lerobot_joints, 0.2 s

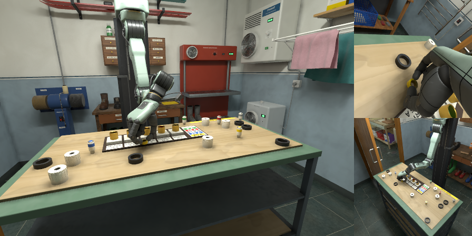R joints -6 16 97 -37 -94 58, 637 -55 38, 3 -5 -100, 49 -87 6, 9, tips 23 36 128, 24 75 130, 8 53 82, -13 49 74. Torso joints 685. Base. Camera 1236 -121 300, -91 31 -27, 32 95 -2
{"j1.pos": -6.4, "j2.pos": 16.0, "j3.pos": 97.5, "j4.pos": -36.6, "j5.pos": -94.3, "j6.pos": 58.0, "grip.pos": 7, "thumb_x.pos": 22.8, "thumb_y.pos": 36.0, "thumb_z.pos": 128.1, "index_x.pos": 24.0, "index_y.pos": 74.7, "index_z.pos": 130.1, "middle_x.pos": 8.0, "middle_y.pos": 52.6, "middle_z.pos": 82.4, "ring_x.pos": -13.3, "ring_y.pos": 48.5, "ring_z.pos": 74.0, "t1.pos": 685.0, "forward.pos": 0.0, "left.pos": 0.0, "turn_left.pos": 0.0}

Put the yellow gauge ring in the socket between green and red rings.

{"j1.pos": -6.1, "j2.pos": 13.3, "j3.pos": 106.9, "j4.pos": -34.1, "j5.pos": -96.0, "j6.pos": 48.7, "grip.pos": 0, "thumb_x.pos": 22.8, "thumb_y.pos": 40.9, "thumb_z.pos": 126.8, "index_x.pos": 25.0, "index_y.pos": 68.7, "index_z.pos": 128.1, "middle_x.pos": 8.0, "middle_y.pos": 52.6, "middle_z.pos": 78.4, "ring_x.pos": -13.3, "ring_y.pos": 49.5, "ring_z.pos": 71.0, "t1.pos": 685.0, "forward.pos": -0.1, "left.pos": 0.0, "turn_left.pos": 0.0}
